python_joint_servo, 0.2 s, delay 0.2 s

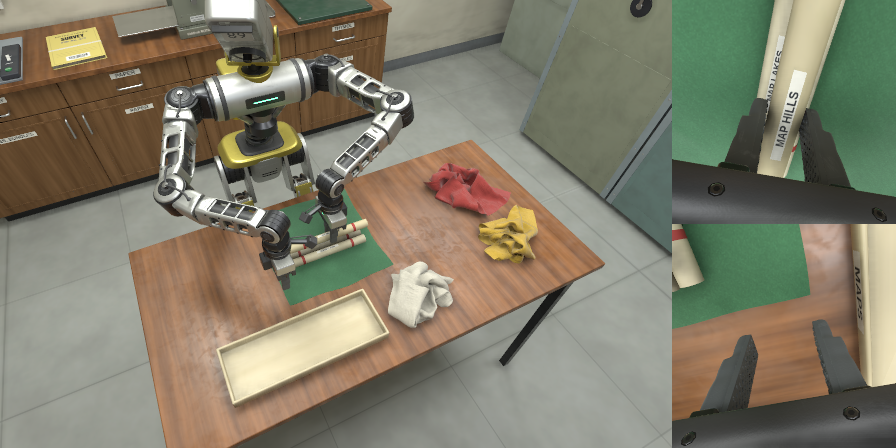R joints 76 22 -72 69 -107 96 -46, 547 -132 902, 0 0 -100, 100 0 0, 45. L joints 95 20 -109 92 -85 73 -20, 447 55 874, 0 0 -100, -100 0 0, 27. Torso joints 391. Base. Camera 1165 -265 1845, -59 28 -76, 42 91 1
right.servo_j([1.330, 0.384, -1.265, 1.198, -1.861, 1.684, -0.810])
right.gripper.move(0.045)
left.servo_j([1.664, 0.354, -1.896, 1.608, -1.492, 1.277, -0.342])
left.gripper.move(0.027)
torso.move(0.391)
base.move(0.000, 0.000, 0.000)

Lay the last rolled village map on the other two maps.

left.servo_j([1.622, 0.310, -1.910, 1.574, -1.521, 1.247, -0.323])
left.gripper.move(0.023)
